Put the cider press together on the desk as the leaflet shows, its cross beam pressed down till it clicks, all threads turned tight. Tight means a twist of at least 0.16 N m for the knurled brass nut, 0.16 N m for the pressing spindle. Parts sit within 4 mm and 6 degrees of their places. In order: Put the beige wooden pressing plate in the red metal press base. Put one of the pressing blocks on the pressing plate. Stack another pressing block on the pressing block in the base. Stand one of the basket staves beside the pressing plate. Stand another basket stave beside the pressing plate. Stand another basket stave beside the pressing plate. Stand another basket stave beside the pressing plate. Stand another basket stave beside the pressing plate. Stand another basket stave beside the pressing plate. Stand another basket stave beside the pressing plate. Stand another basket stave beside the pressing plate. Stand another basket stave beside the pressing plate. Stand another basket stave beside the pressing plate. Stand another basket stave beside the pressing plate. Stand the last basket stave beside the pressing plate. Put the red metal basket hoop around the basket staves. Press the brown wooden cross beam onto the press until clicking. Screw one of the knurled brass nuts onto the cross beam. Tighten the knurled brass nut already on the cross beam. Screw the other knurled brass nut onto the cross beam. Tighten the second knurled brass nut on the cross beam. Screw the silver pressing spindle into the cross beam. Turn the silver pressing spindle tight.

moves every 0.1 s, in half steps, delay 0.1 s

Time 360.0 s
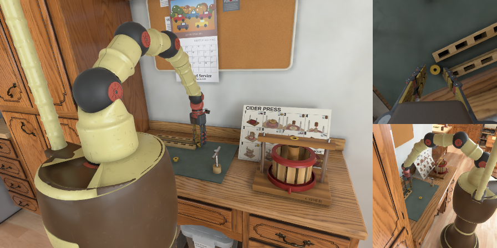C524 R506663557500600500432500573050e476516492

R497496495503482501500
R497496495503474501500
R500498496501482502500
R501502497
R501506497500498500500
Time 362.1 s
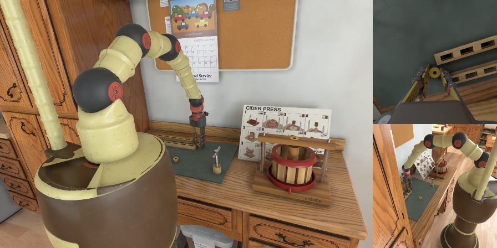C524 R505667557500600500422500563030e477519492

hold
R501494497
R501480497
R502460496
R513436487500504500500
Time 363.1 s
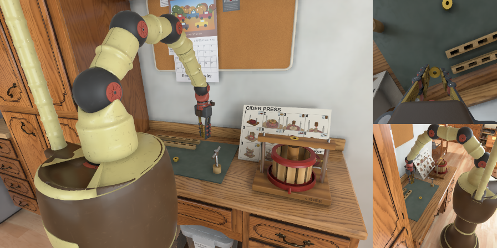C524 R516647547500600501428499569030e481502484

R578454429498516501500
R578454429500516500500
R578456429500516500500
R577454427498516501500
R578456426497516499500
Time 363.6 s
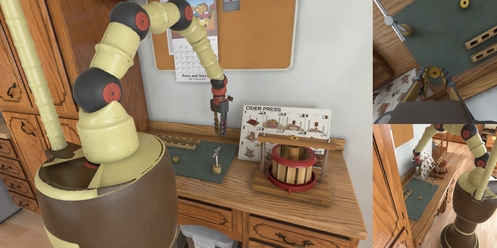C524 R536636529499600502439498579030e491490472

R579456428499516498500
R578456429500518500500
R577454431500518500500
R576456430497516499500
R576456430497516499500
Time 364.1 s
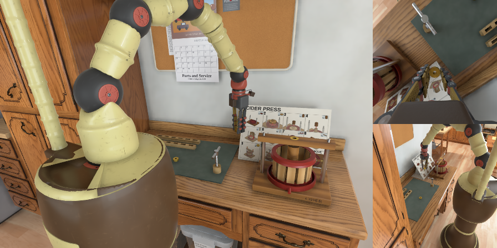C524 R557625510499600502452498588030e500483459

R576456430499516498500
R576456430500516500500
R576456430500516500500
R576456430499516498500
R576456430499516498500
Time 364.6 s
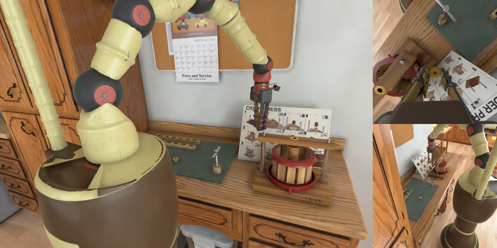C524 R578614492499600502466498594030e509479446

R574456431497516499500
R575454432498516501500
R574456431500516500500
R576456430499516498500
R573456429499516498500
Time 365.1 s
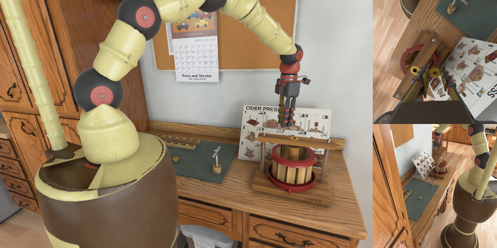C524 R599603473499600501480499598030e517479435

R574454431499516498500
R574458431499516498500
R576466430499516498500
R576478430500516500500
R567502438500514500500
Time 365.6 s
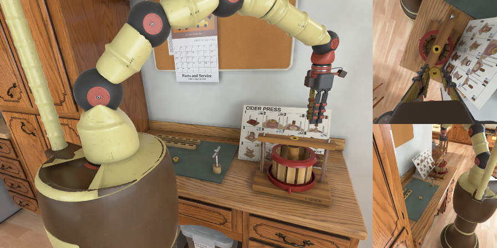C524 R620594454499600501495499600030e526484426

R553528449499512498500
R530548469499508498500
R512552485501504497500
R500542496
R494526499
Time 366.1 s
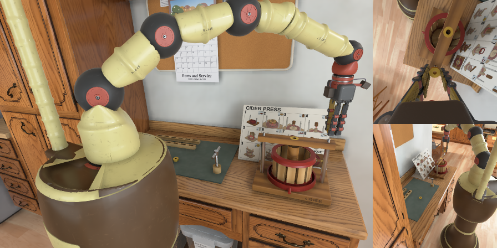C524 R631604445499600501503499600030e535497421

R496510500
R496504500
R497500499
hold
hold
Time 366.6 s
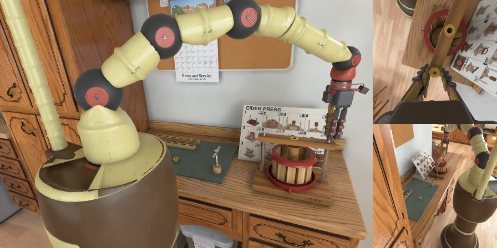C524 R631607445500600501503499600030e535499421

hold
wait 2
R493494500
R491494501
hold
hold
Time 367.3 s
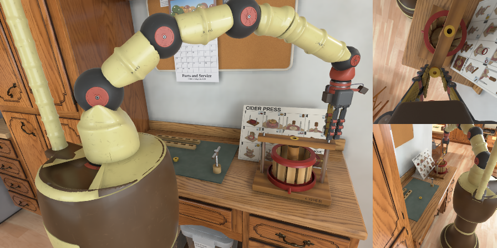C524 R630607445500600501503499600030e535498421

hold
R496496500
R494500502499500498500
R492502503
R494504502
R497506499
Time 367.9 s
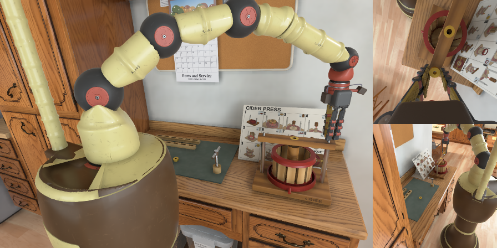C524 R630608446500600501503499600030e535498421

R497508499
R496496498
hold
R494488502
hold
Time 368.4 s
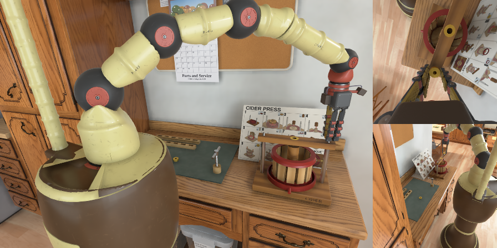C524 R630609446500600501503499600030e535499421

hold
hold
R499496498
R499498498
R496500498
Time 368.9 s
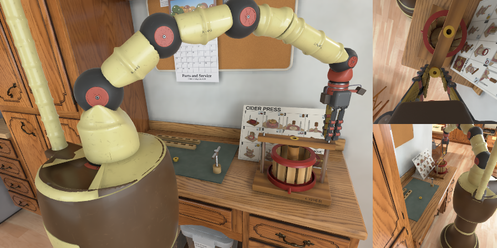C524 R630608446500600501503499600030e535499422

R496502498
hold
hold
R494500502
hold
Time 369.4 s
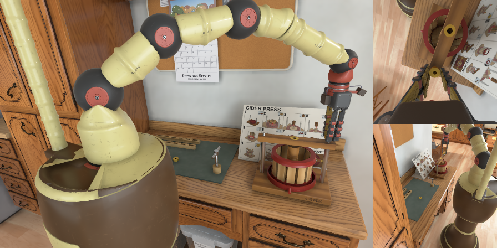C524 R630609446500600500503500600030e535499422

R494500502
R496498500500500500500
R496500500
R494500502
hold
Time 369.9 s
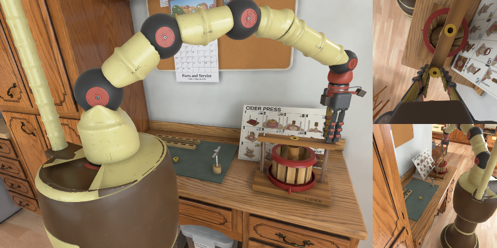C524 R630610446500600500503500600030e535499422

R494502502
hold
hold
R494504502
R494504499
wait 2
R494502499
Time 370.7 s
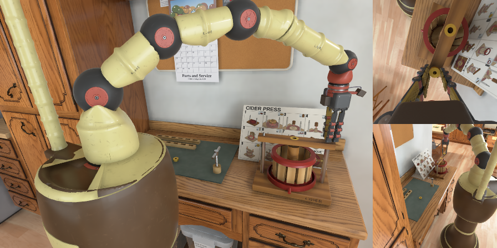C524 R630610446501600500503500600030e535500422

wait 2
R493502500
hold
R494502502
R496504500
hold
R497502499
hold
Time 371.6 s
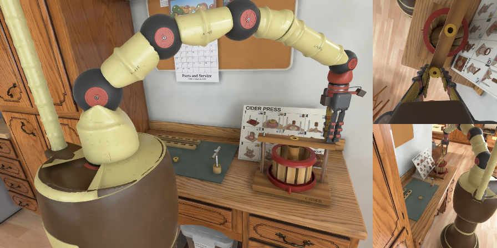C524 R630610446501600500503500600030e535500422

R496502498
hold
R495502496
hold
R492502495
hold
R492502498
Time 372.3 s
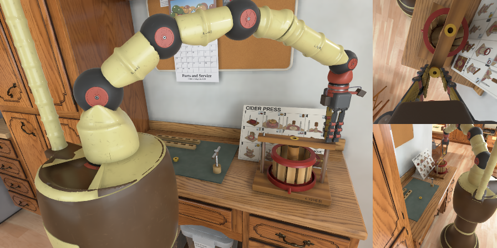C524 R630610446501600500503500600030e535500422

R489502498
R490502499
hold
R489502502
hold
R492502503
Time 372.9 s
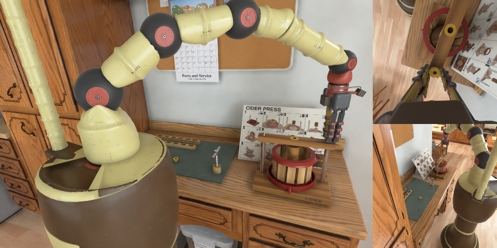C524 R630610446501600500503500600030e535499422

R493504504
hold
R496502505
hold
R498504504
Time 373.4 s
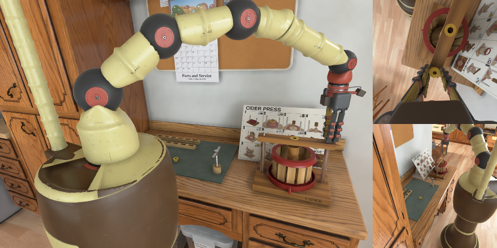C524 R630610446501600500503500600030e535500422

R499504503
R499502503
R500502500
R499502498
R498500497
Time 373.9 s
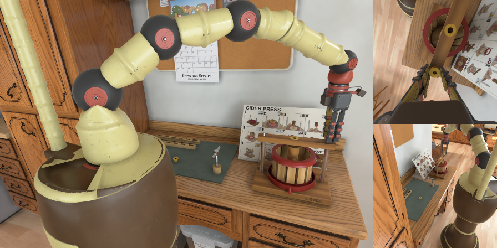C524 R630610446500600500503500600030e536501422

R495500496
hold
hold
R494500494
hold
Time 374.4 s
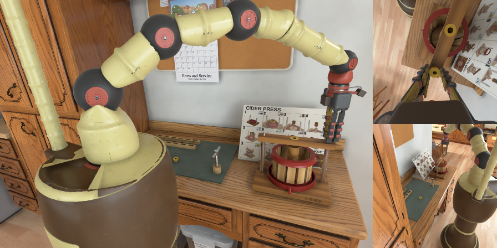C524 R630610446500600500503500600030e535500422

R495500492
R492500491
R491502489
R488502489
R494494499500500500500
